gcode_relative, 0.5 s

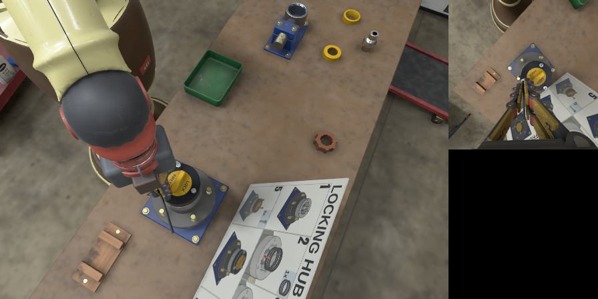R 465 -379 189, 0 -1 -100, 74 67 -1, 4. Camera 629 -487 726, -13 38 -91, 94 35 1

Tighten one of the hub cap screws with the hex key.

G91 G1 X1.7 Y5.4 Z0.3 A0.5 B0.6 C58.0 S0.0
